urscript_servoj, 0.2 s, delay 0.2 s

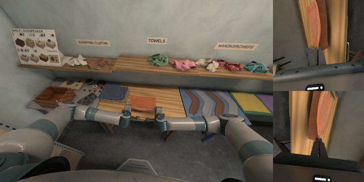R joints 50 33 -102 114 -8 -82 11, 582 -124 889, 79 0 -62, 62 0 79, 3. L joints 49 31 -100 114 -8 -84 10, 582 110 890, 78 1 -62, -62 0 -78, 3. Torso joints 883. Base. Camera 134 8 1607, 67 7 -74, 10 -100 0
servoj([0.8765, 0.5760, -1.7762, 1.9918, -0.1451, -1.4312, 0.1901]) # right
rq_move(249) # right
servoj([0.8577, 0.5438, -1.7464, 1.9817, -0.1373, -1.4591, 0.1710]) # left
rq_move(249) # left
set_torso([0.883])
set_base([0.000, 0.000, 0.0000])

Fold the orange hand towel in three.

servoj([0.9949, 0.5709, -1.7004, 1.9357, 0.2090, -1.3447, 0.0596]) # right
servoj([0.9680, 0.5424, -1.6645, 1.9277, 0.2015, -1.3759, 0.0463]) # left
rq_move(255) # left
set_base([0.000, 0.000, -0.0005])
